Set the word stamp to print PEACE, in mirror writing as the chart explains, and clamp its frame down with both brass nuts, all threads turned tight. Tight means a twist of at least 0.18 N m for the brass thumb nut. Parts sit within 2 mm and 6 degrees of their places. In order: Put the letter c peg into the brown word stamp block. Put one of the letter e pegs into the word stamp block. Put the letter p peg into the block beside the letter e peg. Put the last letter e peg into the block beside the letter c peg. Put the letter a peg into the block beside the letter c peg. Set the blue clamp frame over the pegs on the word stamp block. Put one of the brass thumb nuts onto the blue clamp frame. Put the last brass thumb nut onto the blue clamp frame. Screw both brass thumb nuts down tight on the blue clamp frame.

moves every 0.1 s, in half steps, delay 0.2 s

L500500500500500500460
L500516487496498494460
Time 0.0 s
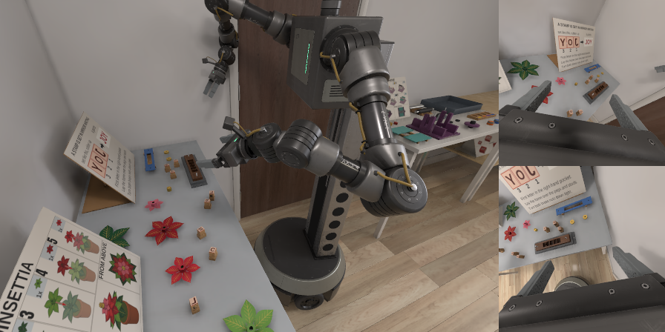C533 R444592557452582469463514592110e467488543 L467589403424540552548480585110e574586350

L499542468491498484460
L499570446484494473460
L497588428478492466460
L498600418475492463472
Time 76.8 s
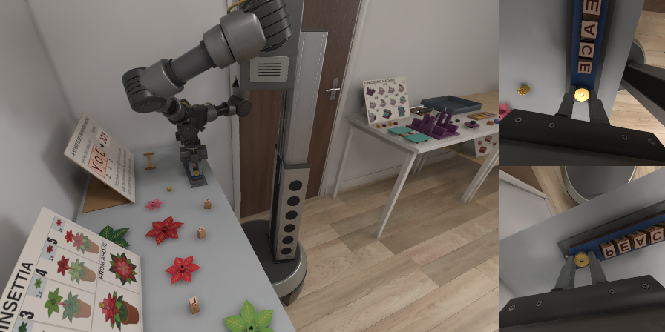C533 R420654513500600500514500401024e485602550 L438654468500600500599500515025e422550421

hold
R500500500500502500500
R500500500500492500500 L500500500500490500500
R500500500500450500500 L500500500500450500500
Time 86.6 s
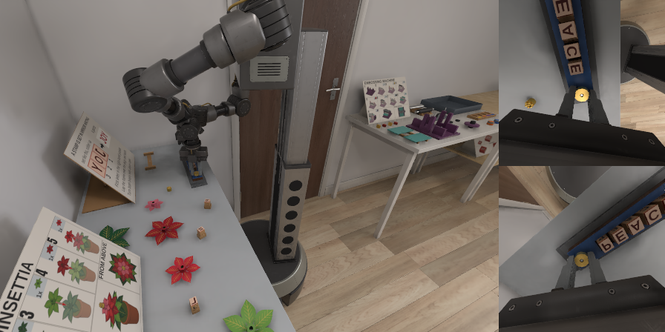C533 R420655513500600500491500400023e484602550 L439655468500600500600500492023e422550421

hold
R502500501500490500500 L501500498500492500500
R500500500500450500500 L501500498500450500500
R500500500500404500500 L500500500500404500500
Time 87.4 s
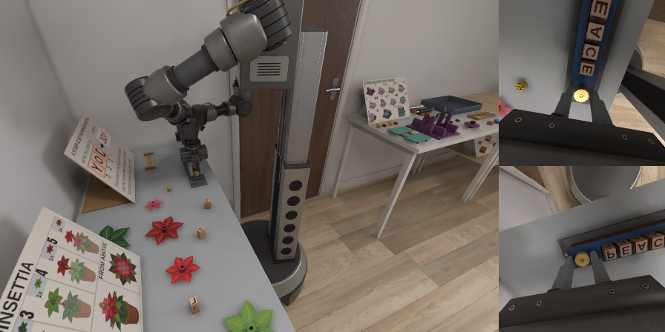C533 R420655513500600500543500410031e486602550 L438655469500600500590500544031e425555417

R500500500500370500500 L498500499500370500500
R502500501500370500500 L500502500499368502500
R502500501500368500500e508502490 L500500500499368502500e513518494
R500500500500370500500 L501500498500370500500e500500500
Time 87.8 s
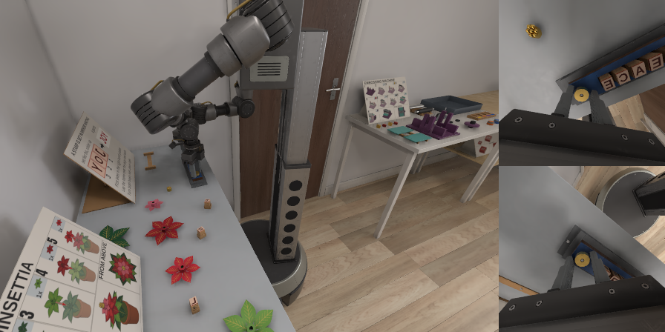C533 R420655513500600500598500478031e490602546 L438655468500600500521500598031e430562412

R500500500500370500500 L501500498500368500500e498498499
R500500500500370500500 L502500501500368500500e500500500
R502500501500368500500 L503500499500368500500e499500502
R502500501500368500500 L500500500500368500500e500500500
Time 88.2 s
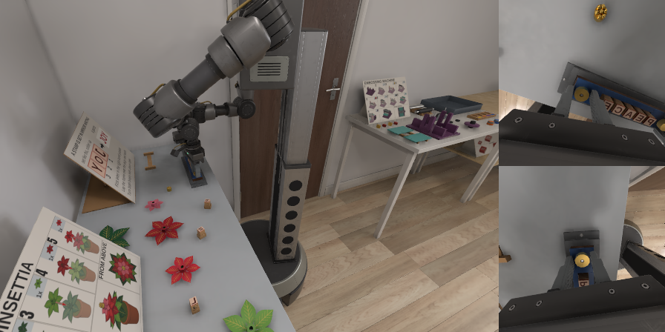C533 R420655513500600500578500562031e491602544 L438655468500600500437500578031e431564411

R502500501500368500500 L503500499500368500500e499498502
R500500500500374500500 L502500501500374500500e503504499
R500500500500398500500 L502500501501398498500e497498501
R500500500500430500484 L500500500501430498484
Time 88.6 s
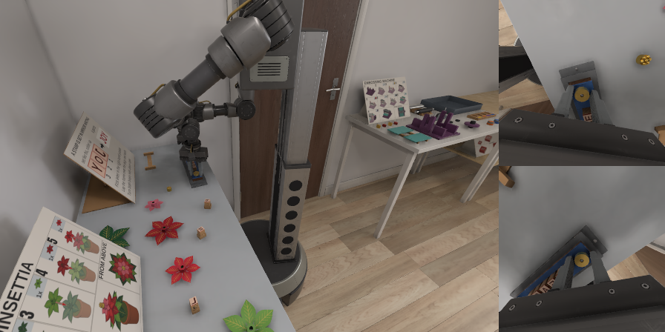C533 R421655513500600500500500600031e492602540 L439655468499600500400499499031e431565411

R500498500500464500500 L498498499500462500500
hold
hold
hold
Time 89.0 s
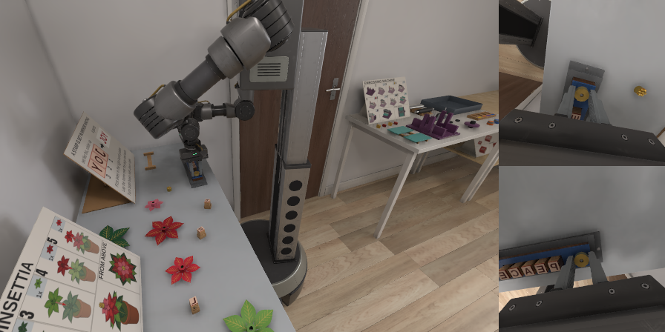C533 R421655513500600500458500591025e491602537 L438655468500600500410500457025e431565411

hold
R498500499500550500500 L500500500500550500500e486480510
R498500499500600500500 L500500500500600500500
R500500500499628502500 L500500500500630500500
R500500500499632502500 L500500500500632500500
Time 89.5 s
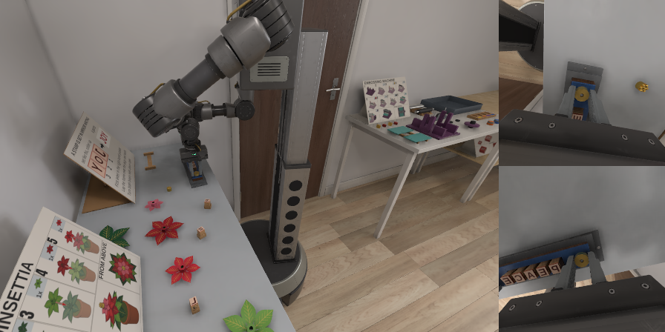C533 R420655513500600500477500597023e491602537 L438655468500600500403500476024e431564411

R500500500500632500500 L500500500500632500500e474460524
R500500500500630500500 L500500500500630500500
R500500500500630500500 L500500500500632500500
R498500499500632500500 L499500502500632500500
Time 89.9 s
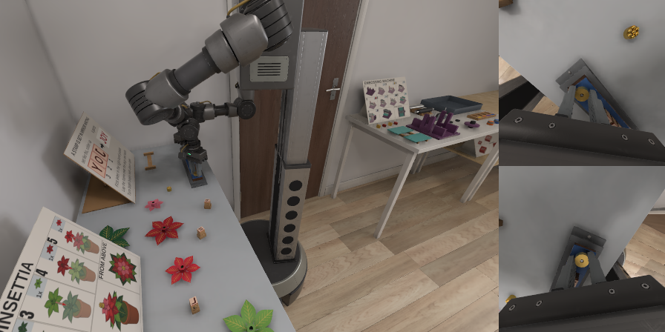C533 R420655513500600500562500579023e492602542 L438655468500600500420500560024e426557415

R498500499500632500500 L499500502500632500500e489478519
R498500499500632500500 L499500502500632500500e497492507
R498500499500632500500 L499500502500634500500e501500503
R498500499500630500500 L499500502500630500500e502502501
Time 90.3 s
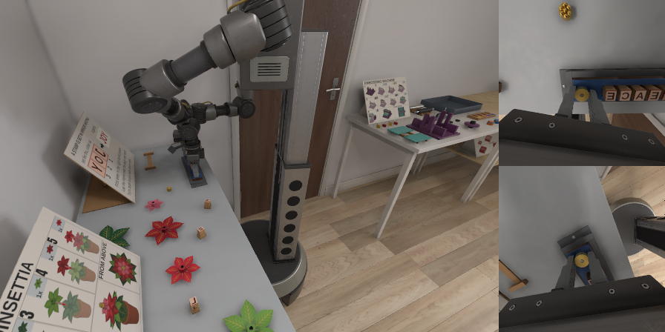C533 R420655513500600500600500501023e491603545 L438655468500600500498500600024e422550420

R498500499500632500500 L499500502502632501500e499500502
R498500499500632500500 L499500502502632501500e500502500
R497500501500630500500 L501500503500632500500e500500500
R497500501500626500500 L501500503500626500500e499498502
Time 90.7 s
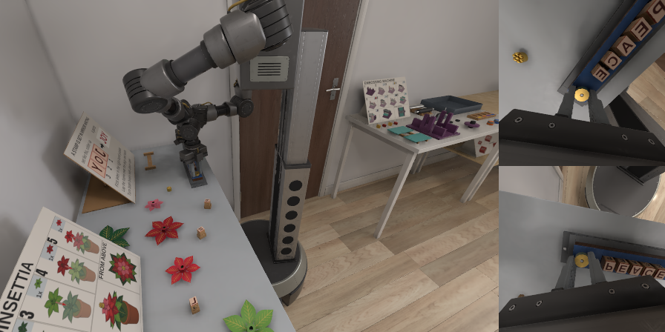C533 R420655513500600500563500422023e488602548 L438655468500600500577500564024e422550420

R497500501500602500500 L501500503500602500500e499498502
R497500501500570500510 L499500502500572500510e502506494
R497500501500536500508 L499500502500538500507
hold
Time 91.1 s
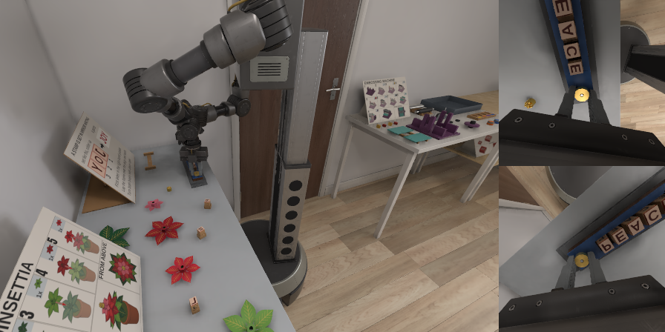C533 R421655513500600500491500400023e484602550 L439655468500600500600500492024e422550421

hold
R500500500500492500500 L500500500500492500500
R500500500500450500500 L500500500500450500500
R501500498500404500500 L500500500500402500500
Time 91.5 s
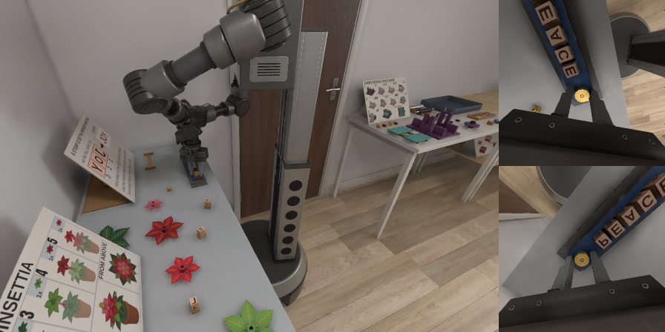C533 R420655513500600500481500402031e483602551 L439655469500600500598500481031e423551421

R503500499500374500500 L501500498500374500500
R501498498500370500500 L499500497500370500500
R500500500500368500500 L499500497500370500500
R500500500500368500500 L498502499500368500500
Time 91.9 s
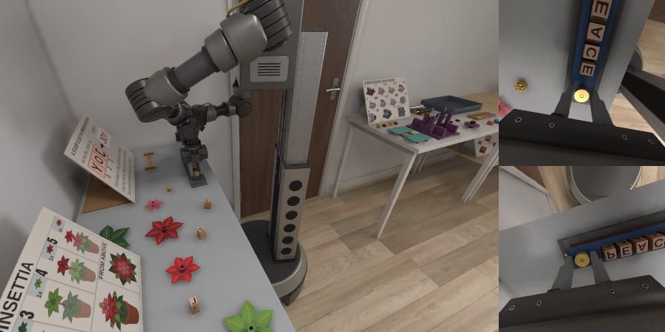C533 R420655513500600500543500410031e486602549 L438655469500600500590500544031e425556417

R500500500499370502500 L500502500500368500500
R502500501499370502500 L501500498499368502500e522528487
R502500501500370500500 L501500498499370502500e511514493
R501498498500370500500 L501500498500370500500e500500500
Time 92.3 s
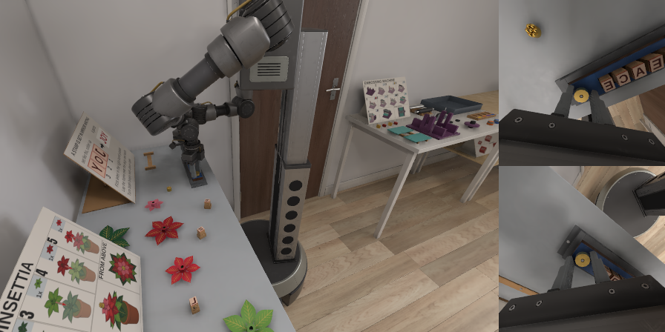C533 R420655513500600500598500478031e490603546 L438655468500600500521500598031e430563412

R500500500500368500500 L500500500500368500500e502502501
R500500500500368500500 L500500500500368500500e502502501
R500500500500370500500 L502500501500368500500e499498502
R502500501500370500500 L503500499500368500500e497498501
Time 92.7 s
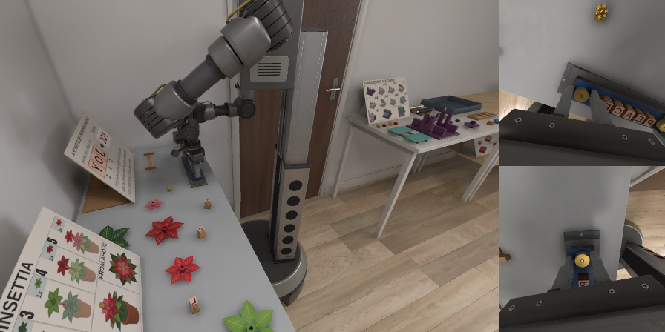C533 R420655513500600500578500563031e492602543 L438655468500600500437500578031e431565411

R500500500500368500500e499500485 L502498501500368500500e500500500
R500500500500374500500 L502500501501374498500e501502498
R500500500500398500500 L500500500501398498500e497496501
R500500500500430500484 L501500498500430500484
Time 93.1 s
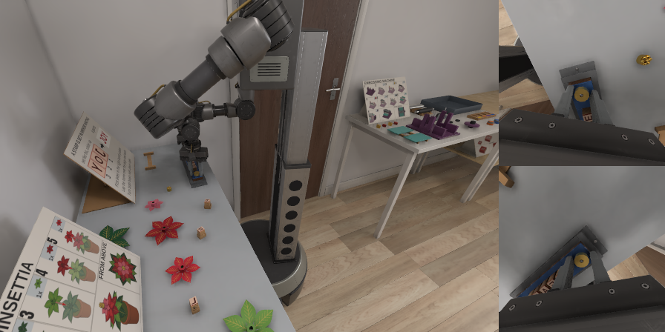C533 R420655513500600500500500600031e492602539 L439655468500600500400500499031e432565411

R500500500500464500500 L500500500500464500500
hold
hold
hold
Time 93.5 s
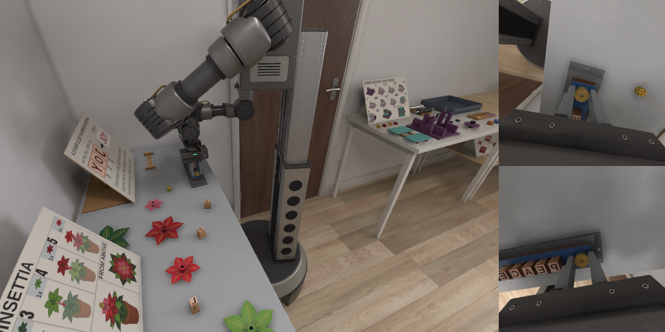C533 R420655513500600500458500591024e491602537 L439655468500600500410500457025e432565411

L500500500
L500500500500500500500
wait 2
R500498500500550500500 L500500500500550500500
R500498500500600500500 L500500500500600500500
R500500500500628500500 L499500502500628500500e471462519
R500500500499630502500 L499500502500630500500
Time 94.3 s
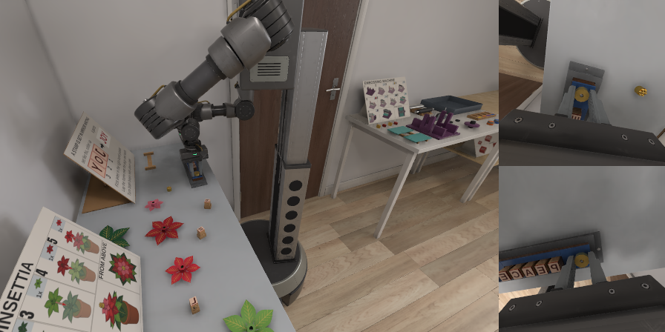C533 R420655513500600500467500594024e491602537 L439655468500600500406500466025e431565411

R500500500500632500500 L499500502500632500500
R498500499500632500500 L499500502500632500500
R498500499500632500500 L499500502500632500500e476458530
R498500499500632500500 L499500502500632500500
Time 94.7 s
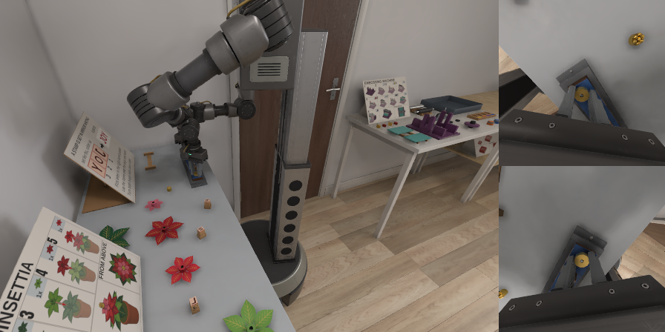C533 R420655513500600500552500585024e492602542 L438655468500600500414500551025e426558415

R498500499500632500500 L499500502500634500500e488474521
R498500499500630500500 L499500502500630500500e497494507
R498500499500630500500 L499500502500630500500e498496506
R498500499500632500500 L499500502500632500500e499498504
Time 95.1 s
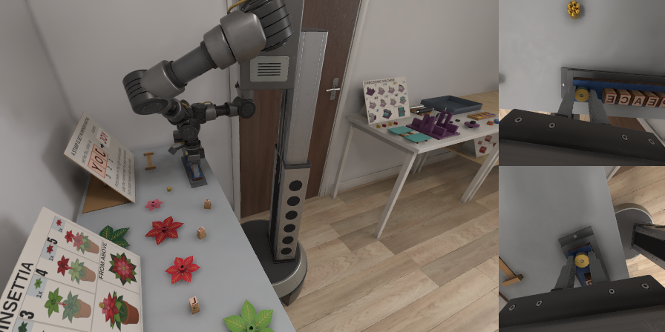C533 R420655513500600500599500512024e491602545 L438655468500600500487500599025e423551420

R497500501500630500500 L499500502500632500500e500500500
R497500501500630500500 L499500502500632500500e503506497
R497500501500630500500 L502500501500632500500e500500500
R497500501500626500500 L502500501500626500500e500500500
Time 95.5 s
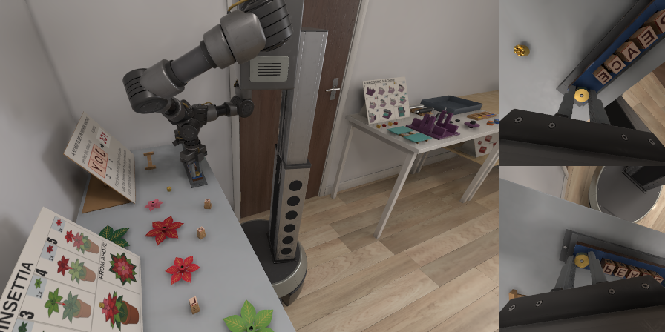C533 R421655513500600500571500430024e488602548 L438655468500600500569500572025e422550420

R497500501500602500500 L502500501500602500500
R497500501500570500510 L500500500500570500510e500500500
R497500501500536500507 L500500500500538500506
R497500501500514500500
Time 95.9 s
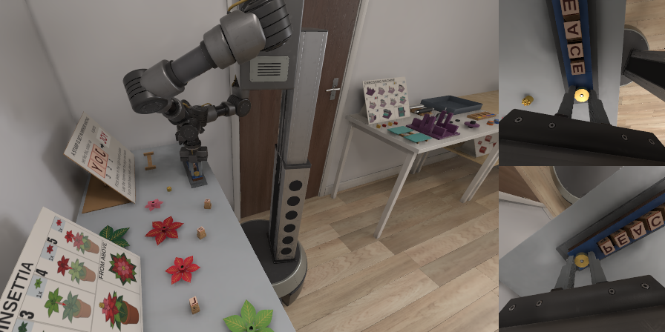C533 R421655513500600500497500400024e484602550 L439655468500600500600500498025e422550421

hold
R500500500500492500500 L500500500500490500500
R500498500500450500500 L500500500500450500500
R500500500500404500500 L498500499500404500500
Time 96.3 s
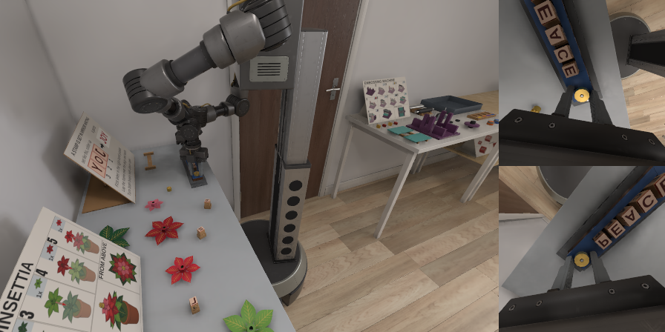C533 R420655513500600500480500402031e483602550 L439655468500600500598500481031e422550421

R501500498500374500500 L498500499500376500500
R501500498500370500500 L498500499500370500500
R501498498500368500500 L500500500500368500500
R502500501499368502500 L501502498500368500500
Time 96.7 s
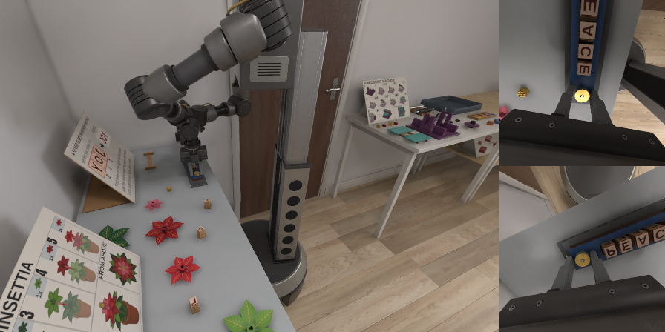C533 R420655513500600500533500406031e486602549 L438655468500600500594500534031e425555417

R500500500499368502500 L500502500500366500500
R502500501500370500500 L501500498499368502500
R500500500500368500500 L500500500499368502500e513516494
R500500500500368500500 L501500498500368500500e505506498
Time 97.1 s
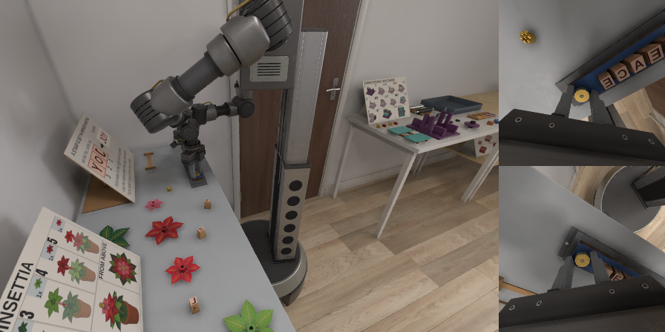C533 R420655513500600500594500467031e490602547 L438655468500600500532500595031e430563412

R500500500500370500500 L500500500500368500500e500500500
R500500500500370500500 L503500499500368500500e499500502
R500500500500368500500 L502500501500368500500e497496503
R502500501500368500500 L500500500500368500500e499500502
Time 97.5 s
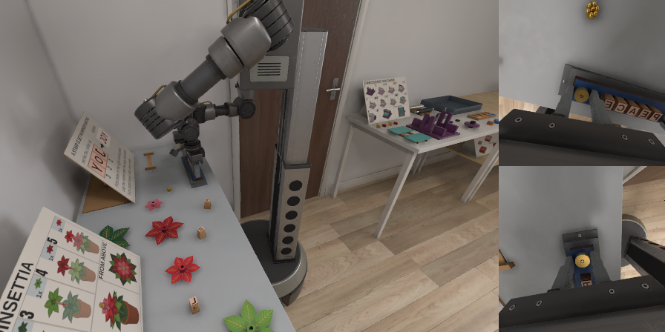C533 R420655513500600500585500553031e492602543 L438655468500600500446500584031e432565411

R500500500500370500500e499500487 L500500500500370500500e497498501
R500500500500374500500 L502500501500374500500e503504499
R500500500500398500500 L502498501500396500500e498498499
R500498500500428500484 L503500499501428498484
